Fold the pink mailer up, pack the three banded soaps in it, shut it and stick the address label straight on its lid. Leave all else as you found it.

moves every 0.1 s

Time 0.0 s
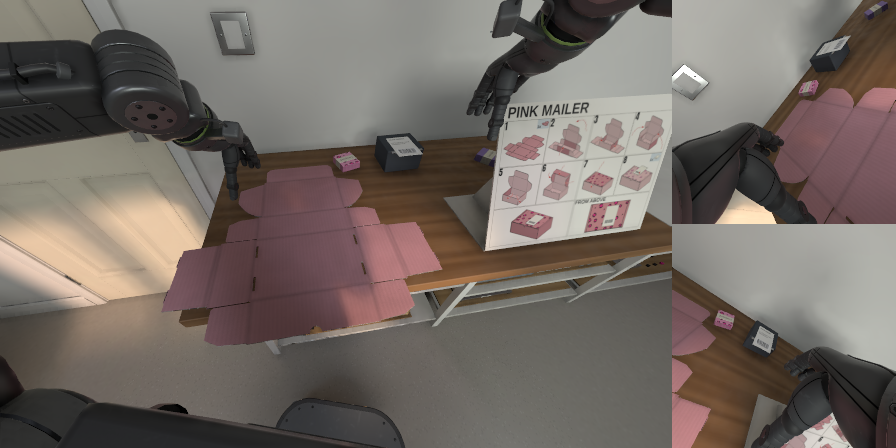C546 R561537344500600500513500599080t513490603i518589604m503590605r489590602l476588586e602502259 L458561337500600500487500401081t513510603i518411604m503410605r489410602l476412586e389519275 E507546

R500499499 L500499499
R500498499 L500498499
R500495499e500496501 L500495499e501495501
R500490499e500491501 L500490499e501490501
R500485498e500485501 L500484499e500484501
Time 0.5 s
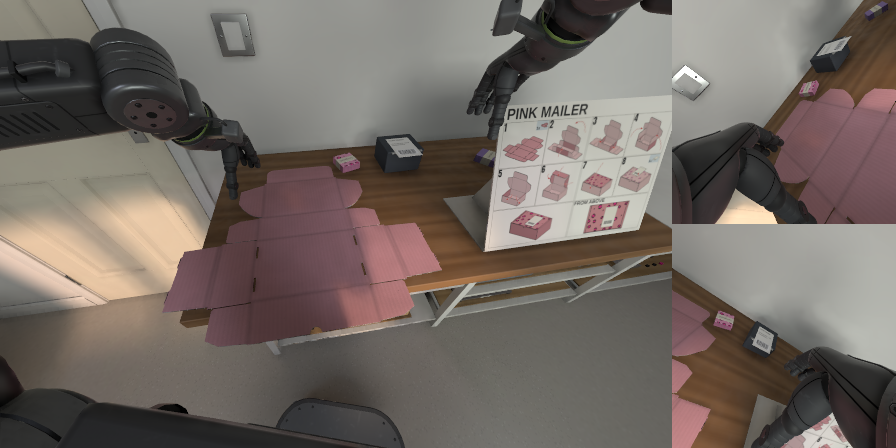C546 R561537344500600500513500599080t513490603i518589604m503590605r489590602l476588586e602502259 L458561337500600500487500401081t513510603i518411604m503410605r489410602l476412586e389519275 E507546

R500480498e500480501 L500479498e500479501
R500475498e499476501 L500474499e501475501
R500470499e498474501 L500470499e501474501
R501469499e498474501 L500469499e501473501
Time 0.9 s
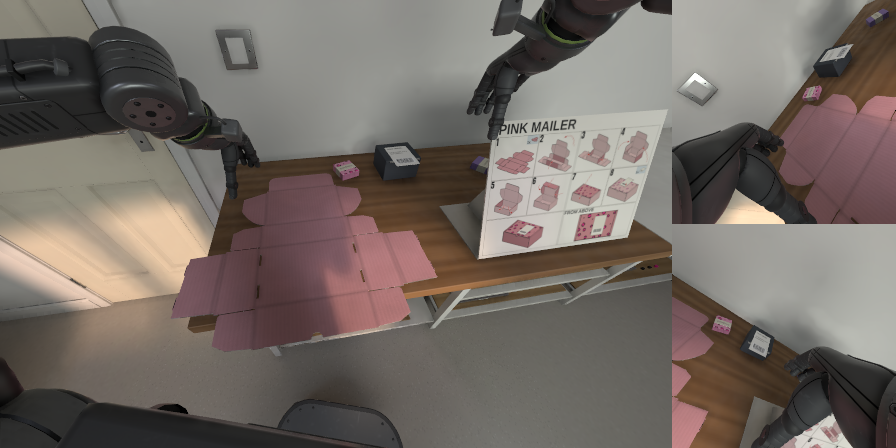C546 R561537344500600500513500599080t513490603i518589604m503590605r489590602l476588586e602501259 L458560337500600500487500401081t513510603i518411604m503410605r489410602l476412586e389517275 E507546

R501471499e499474501 L501471499e501474501
R500472499e499474501 L501472499e501474501
R500474499e500475501 L500475499e501475501
R500474499e500475501 L500475498e500474500
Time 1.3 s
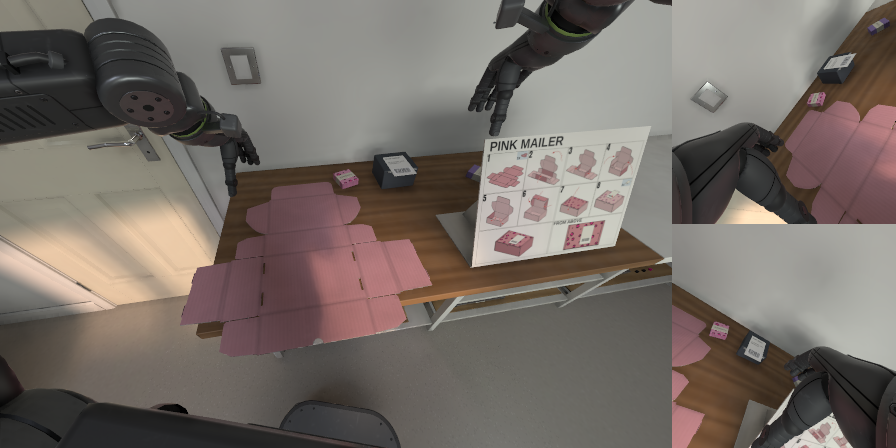C546 R561535344500600500513500599080t513490603i518589604m503590605r489590602l476588586e602502259 L458559337500600500487500401081t513510603i518411604m503410605r489410602l476412586e389518275 E507546

R500474499e500475501 L500475498e500474500
R500473498e500475501 L500473499e501474501
R500474498e500475501 L500474499e501474501
R501474499e500475501 L500473499e501474501
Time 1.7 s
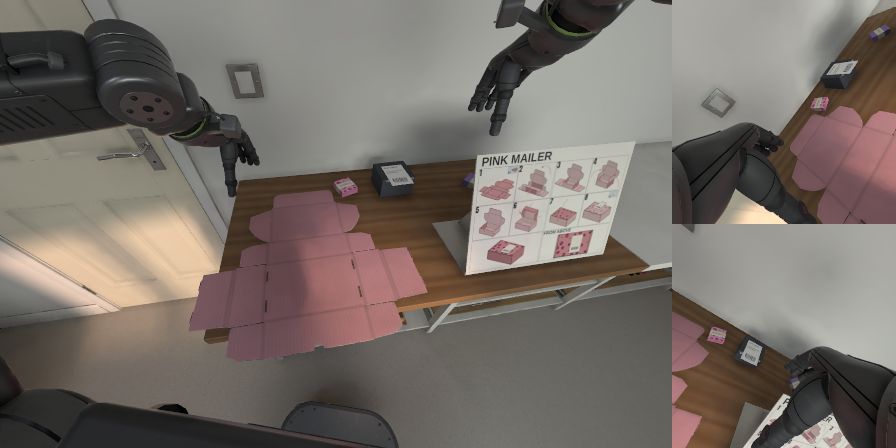C546 R561535344500600500513500599080t513490603i518589604m503590605r489590602l476588586e602502259 L458559337500600500487500401081t513510603i518411604m503410605r489410602l476412586e389518275 E507546

R501475499e500475501 L501474499e501474501
R500474499e499475501 L501474499e501475501
R500475498e499476501 L500475498e501476501
R500476498e499476501 L500476498e500476501
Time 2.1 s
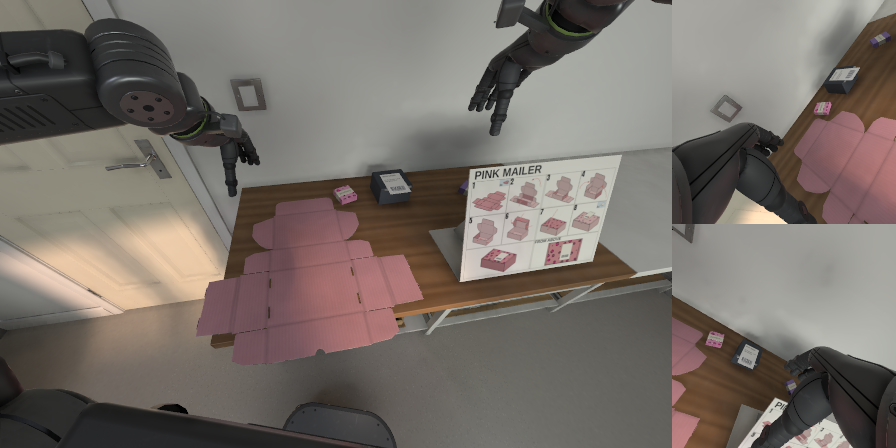C546 R561535344500600500513500599080t513490603i518589604m503590605r489590602l476588586e602502259 L458559337500600500487500401081t513510603i518411604m503410605r489410602l476412586e389518275 E507546

R500476498e500476501 L500475498e500475501
R500475499e500475501 L500475499e501474501
R500474499e499475501 L500474499e501474501
R500475499e499475501 L500475499e501475501
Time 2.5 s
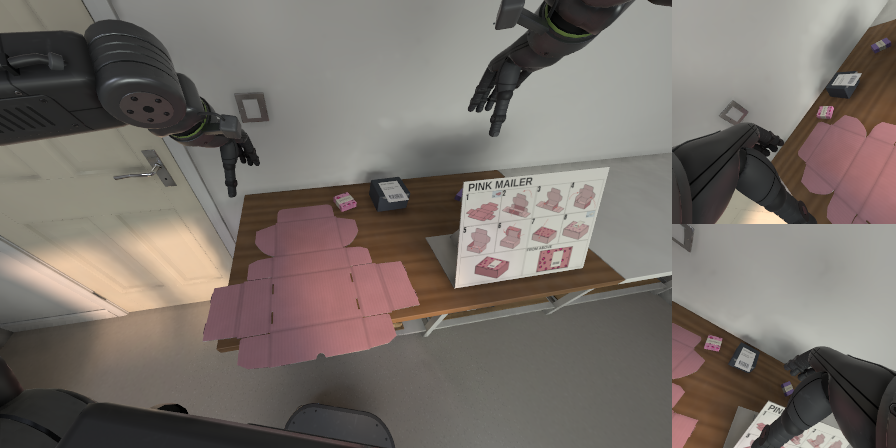C546 R561536344500600500513500599080t513490603i518589604m503590605r489590602l476588586e602502259 L458559337500600500487500401081t513510603i518411604m503410605r489410602l476412586e389518275 E507546

R500474499e500476501 L500474499e501475501
R501475499e500476501 L500475499e501475501
R501474498e500476501 L500474499e501475501
R500476498e500476501 L501475498e501476501
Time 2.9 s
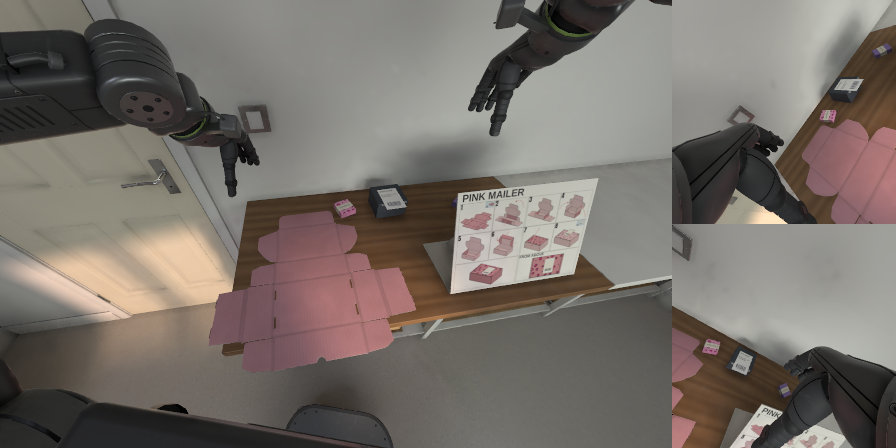C546 R561535344500600500513500599080t513490603i518589604m503590605r489590602l476588586e602502259 L458559337500600500487500401081t513510603i518411604m503410605r489410602l476412586e389518275 E507546

R500476498e500476501 L501476498e501476501
R500478499e500476501 L500478498e500476501
R500481499e501477501 L500482499e500477502
R500486499e501483501 L500486499e500483502
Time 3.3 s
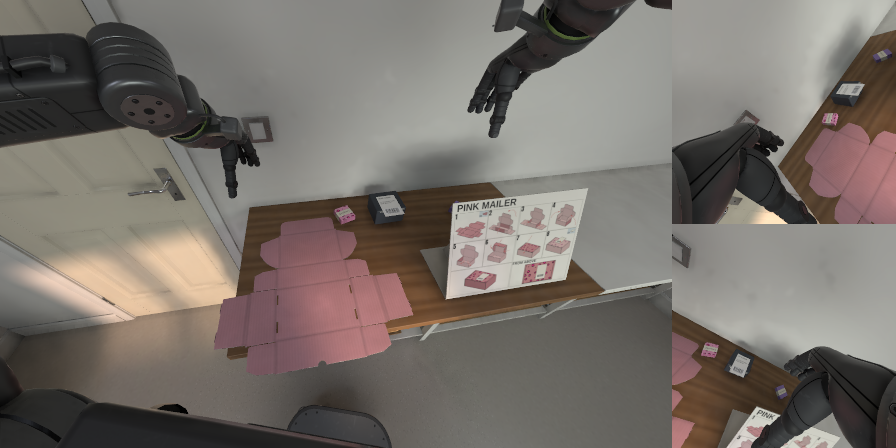C546 R561536344500600500513500599080t513490603i518589604m503590605r489590602l476588586e602502259 L458560337500600500487500401081t513510603i518411604m503410605r489410602l476412586e389518275 E507546

Re500491501 Le500490501
hold
hold
hold
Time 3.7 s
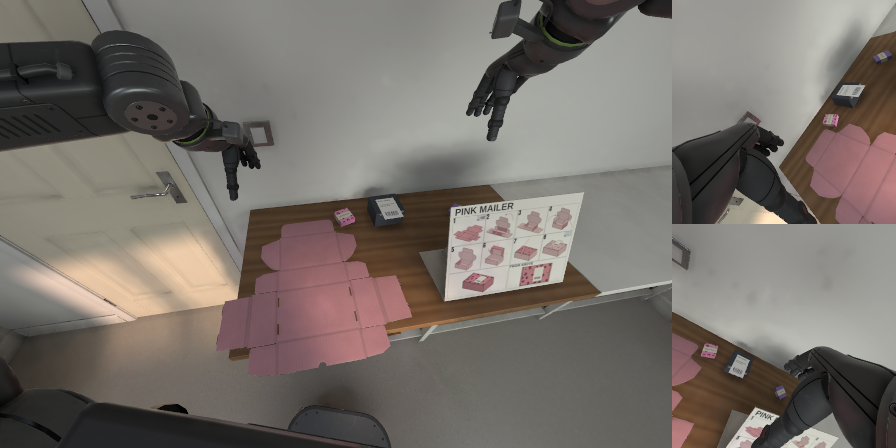C546 R561537344500600500513500599080t513490603i518589604m503590605r489590602l476588586e602502259 L458561337500600500487500401081t513510603i518411604m503410605r489410602l476412586e389519275 E507546

B497503507
B490510521
B482518538
B476523552
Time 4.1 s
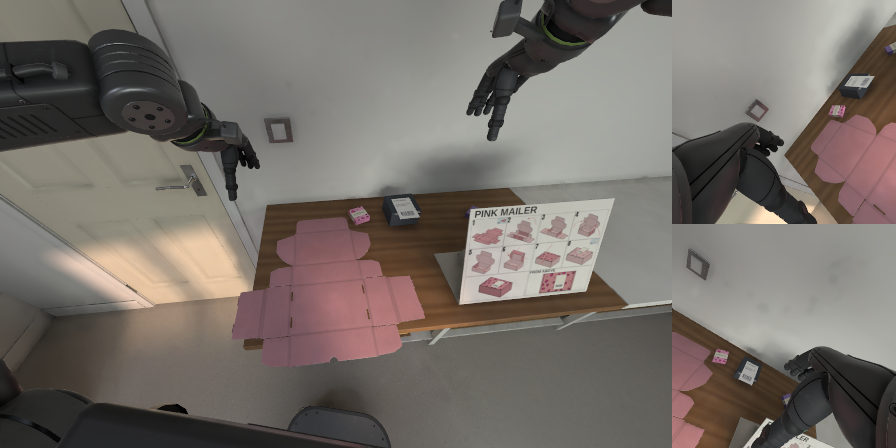C547 R560538343499600499513501599080t513490603i518589604m503590605r489590602l476588586e602502256 L457561336499600499487499401081t513510603i518411604m503410605r489410602l476412586e389519276 E507546

B472527560
R495497496 B471527561
B474525554
B480519542
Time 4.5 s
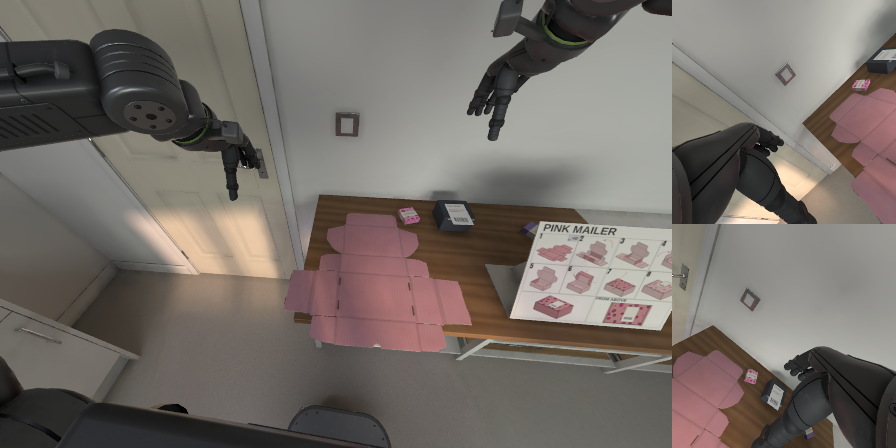C546 R562536344501600500513500599080t513490603i518589604m503590605r489590602l476588586e607502258 L458561337501600500487500401081t513510603i518411604m503410605r489410602l476412586e394519278 E507546

B488511526
hold
hold
hold
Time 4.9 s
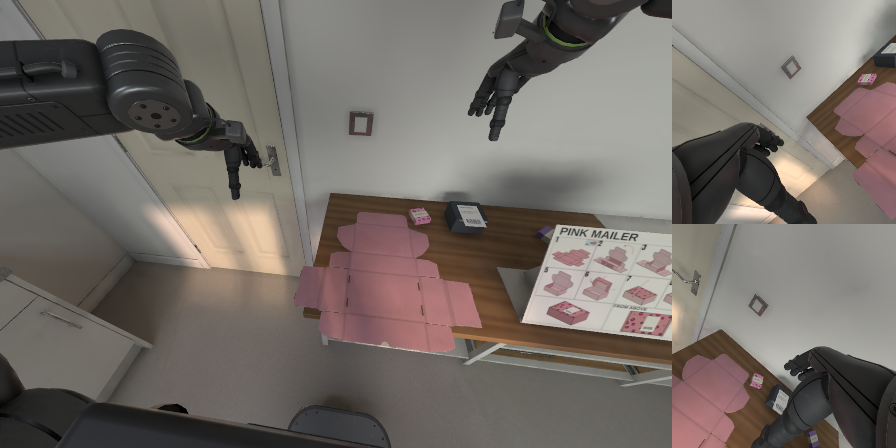C546 R562537344500600500513500599080t513490603i518589604m503590605r489590602l476588586e603502259 L459561338500600500487500401081t513510603i518411604m503410605r489410602l476412586e390518276 E507546

hold
hold
hold
hold
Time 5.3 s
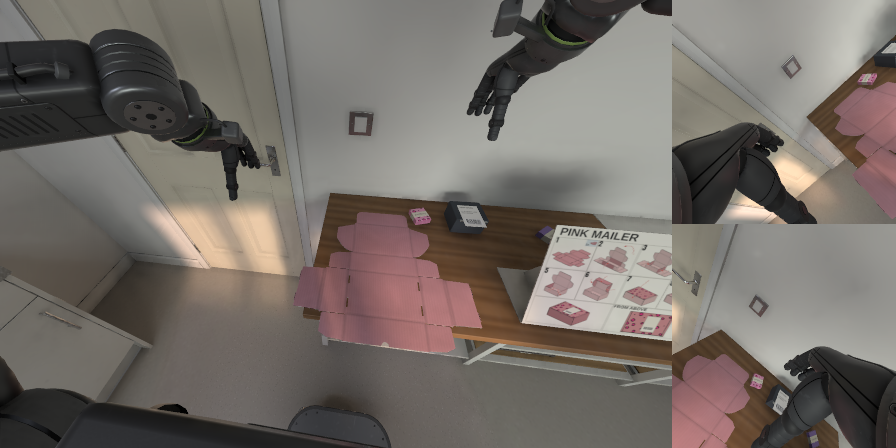C546 R561537343500600500513500599080t513490603i518589604m503590605r489590602l476588586e603502258 L458561337500600500487500401081t513510603i518411604m503410605r489410602l476412586e389519275 E507546

hold
hold
hold
hold
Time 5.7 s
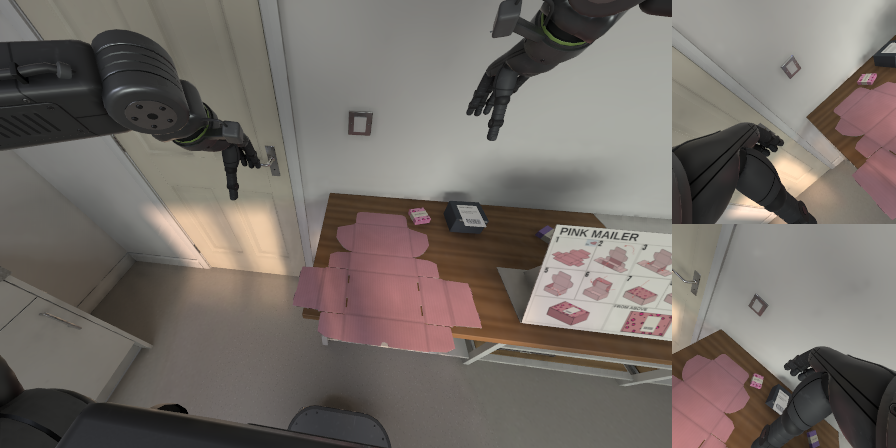C546 R561537344500600500513500599080t513490603i518589604m503590605r489590602l476588586e602502258 L458561337500600500487500401081t513510603i518411604m503410605r489410602l476412586e389519275 E507546

hold
hold
L501500499
L503500502501502501500
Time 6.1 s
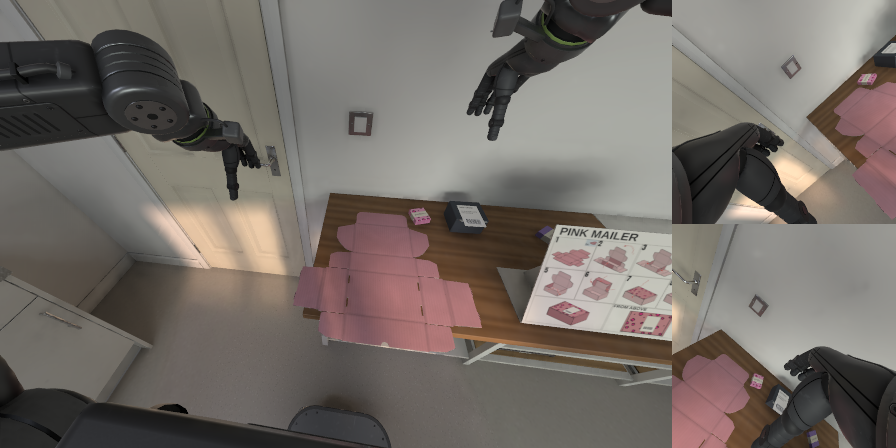C546 R561537344500600500513500599080t513490603i518589604m503590605r489590602l476588586e602502259 L458561337500600500487500401081t513510603i518411604m503410605r489410602l476412586e389519275 E507546

L507501506502504502500e505501509
L512501510503506503500e508502514
L517503514505509504500e511504520
L522504517506512505500e514507525
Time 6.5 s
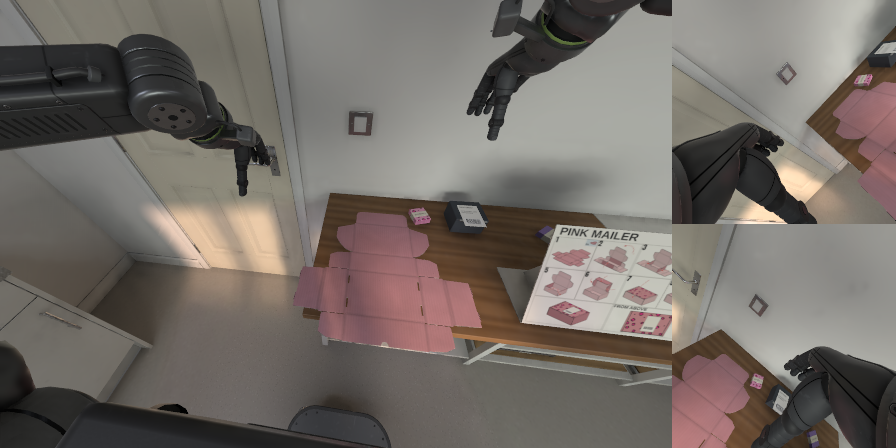C546 R561537344500600500513500599080t513490603i518589604m503590605r489590602l476588586e602502259 L462562342496600504478503402081t513510603i518411604m503410605r489410602l476412586e392519279 E507546

L529507520507514505500e516511530
L535509522508516505500e519517534
L542512524509518503500e522523537
L547515524509519502500e523531538
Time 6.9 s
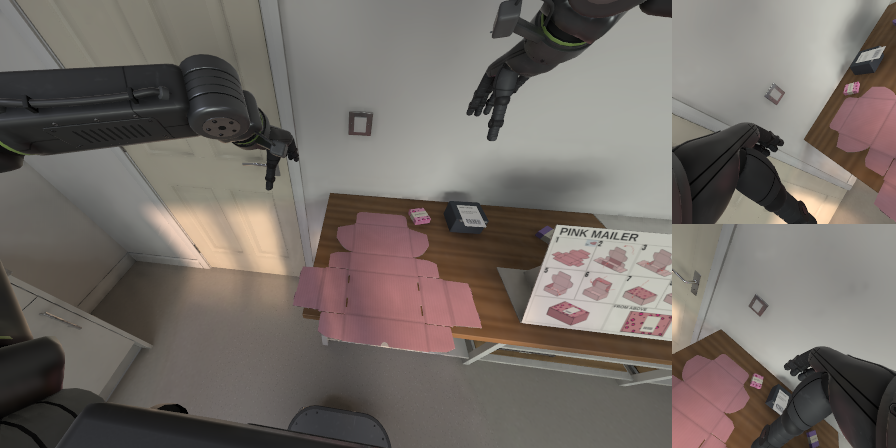C546 R561537344500600500513500599080t513490603i518589604m503590605r489590602l476588586e602502258 L473564349492599513462509408081t513510603i518411604m503410605r489410602l476412586e398524291 E507546

L552519523509520500500e526539539
L554522521509520498500e528547537
L554524520509519495500e528556533
L552527519509516493500e528566528
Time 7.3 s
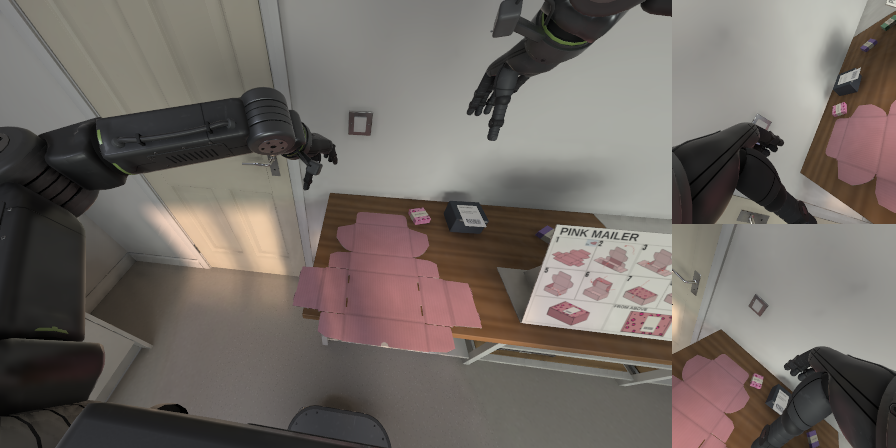C546 R561537343500600500513500599080t513490603i518589604m503590605r489590602l476588586e602502258 L494573359498597525439519423081t513510603i518411604m503410605r489410602l476412586e408539304 E507546

L547530518508513491500e529572521
L540534518506509490500e528578512
L530539519505505489500e528581503
L520544519504501489500e526581493
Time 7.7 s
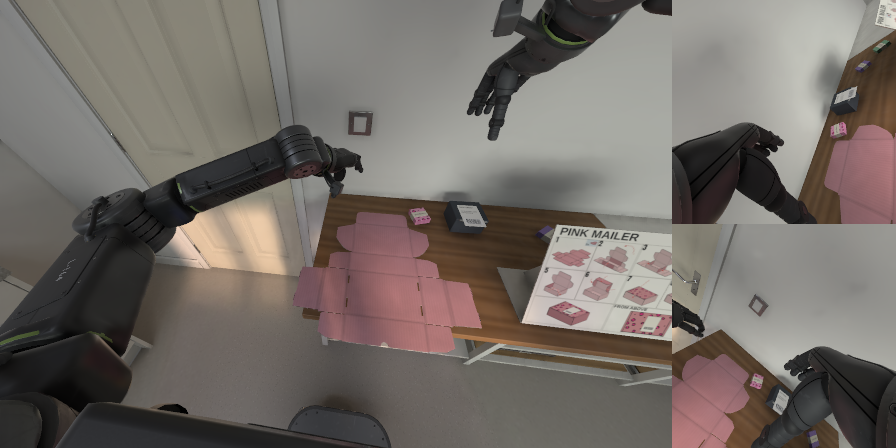C546 R561537343500600500513500599080t513490603i518589604m503590605r489590602l476588586e602502258 L508585366513594531434531431081t513510603i518411604m503410605r489410602l476412586e418564309 E507546

L508551519502498490500e524580483
L498557517500494492500e522576475
L488563514498491494500e521570469
L481567510497490496500e518563465
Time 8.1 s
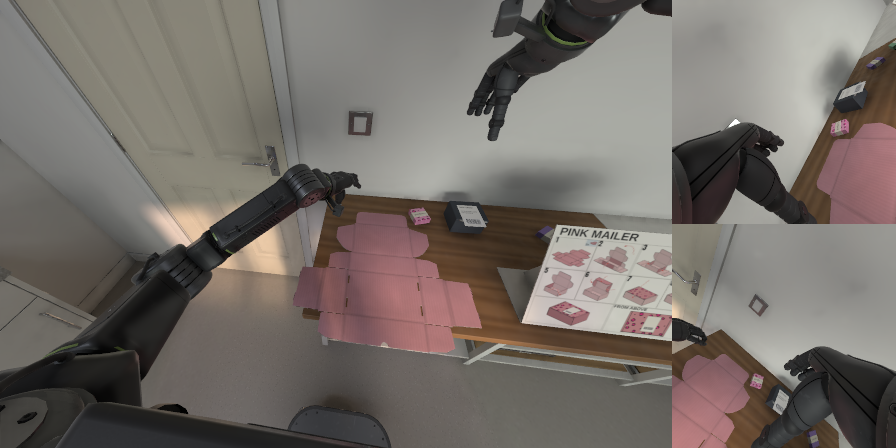C546 R561537343500600500513500599080t513490603i518589604m503590605r489590602l476588586e602502258 L508605372519593530442536427081t513510603i518411604m503410605r489410602l476412586e426591302 E507546

L475569505496489499500e516555462
L472568500495489501500e514547462
L472563495495490502500e513538464
L474556492495491502500e511530468
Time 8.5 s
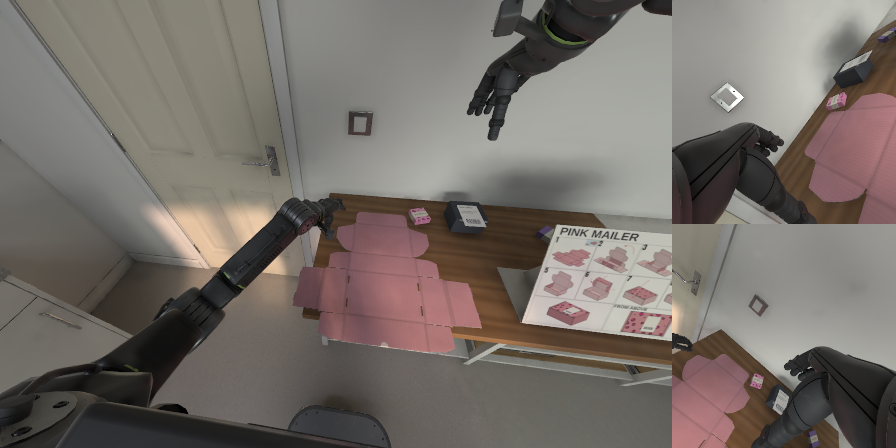C546 R561537343500600500513500599080t513490603i518589604m503590605r489590602l476588586e602502258 L500626373516595527451531419081t513510603i518411604m503410605r489410602l476412586e431608289 E507546

L478546492495493503500e508522474
L483534492496495503500e506515482
L489520495498497502500e504509489
L495509497
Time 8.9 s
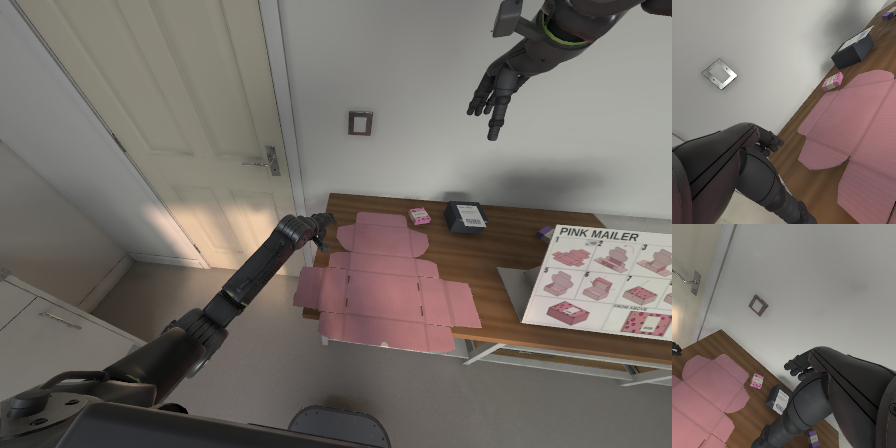C546 R561537343500600500513500599080t513490603i518589604m503590605r489590602l476588586e602502258 L493640370512597523456526414081t513510603i518411604m503410605r489410602l476412586e433615281 E507546

hold
hold
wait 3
L499498498
hold
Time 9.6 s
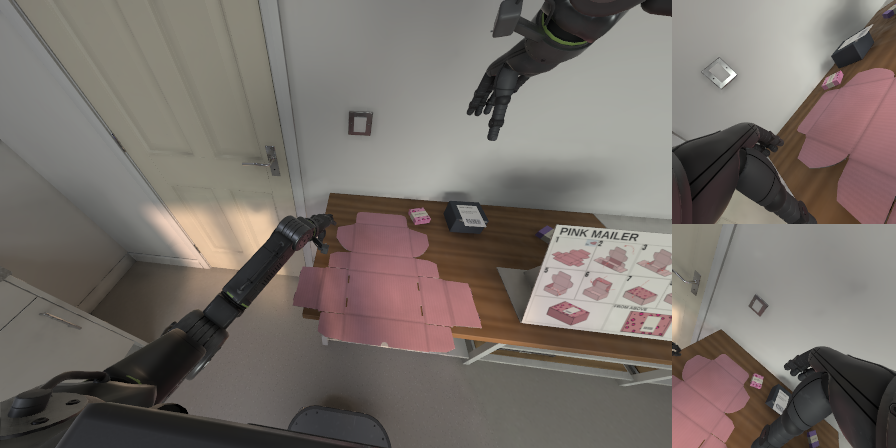C546 R561537343500600500513500599080t513490603i518589604m503590605r489590602l476588586e602502258 L493640370512597523456526414081t513510603i518411604m503410605r489410602l476412586e433615281 E507546

hold
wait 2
R498501500500499500500
R495504502500497500500
R491508506500494500500e501509512
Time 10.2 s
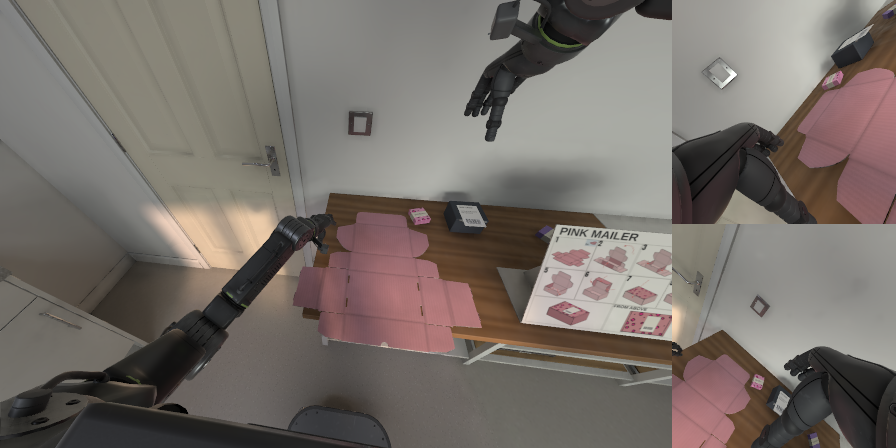C546 R561538344500600500512500599080t513490603i518589604m503590605r489590602l476588586e602502259 L493640370512597523456526414081t513510603i518411604m503410605r489410602l476412586e433615281 E507546

R487513510500491500500e502515518
R483518514501489501500e503521523
R480523517501486502500e503526526
R477527519502484503500e504533528
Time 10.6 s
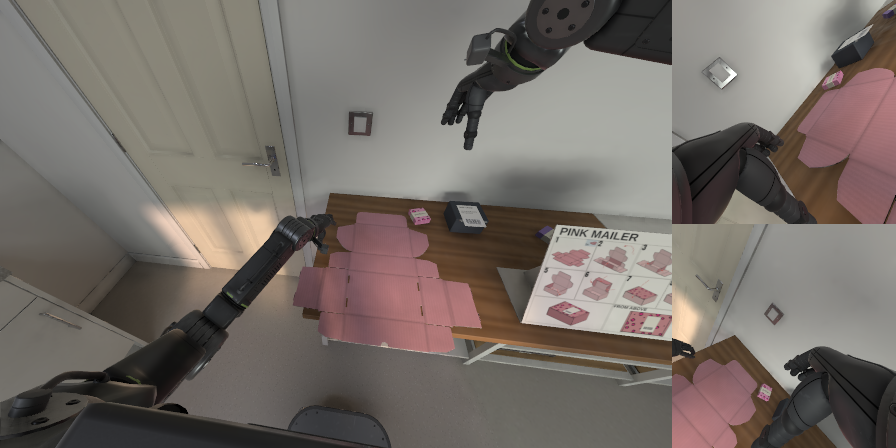C546 R555544349500600500499500600080t513490603i518589604m503590605r489590602l476588586e603509266 L493640370512597523456526414081t513510603i518411604m503410605r489410602l476412586e433615281 E507546

R476531520503482504500e504540530
R476535521504482505500e505547530
R479538521505482506500e505553528
R482541522506483508500e505559525
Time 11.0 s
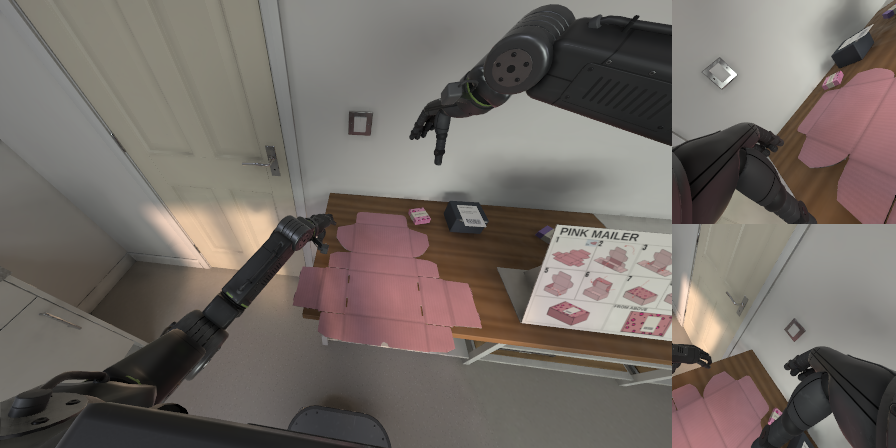C546 R546557358493600503474495596080t513490603i518589604m503590605r489590602l476588586e604523276 L493640370512597523456526414081t513510603i518411604m503410605r489410602l476412586e433615281 E507546

R488544522507485509500e505564520
R495547522507488509500e505570514
R503550520508491509500e504574508 Le501499501
R512554519509494509500e503574501
